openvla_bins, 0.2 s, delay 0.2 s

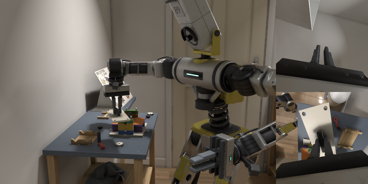R -95 86 1258, 3 98 21, -96 8 -26, 14. L 150 190 720, -86 13 -50, -2 -98 -21, 13. Base. Camera 511, -2 -98 -21

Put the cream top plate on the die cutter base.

128 128 128 128 128 128 1 128 128 128 128 128 128 30 128 128 122
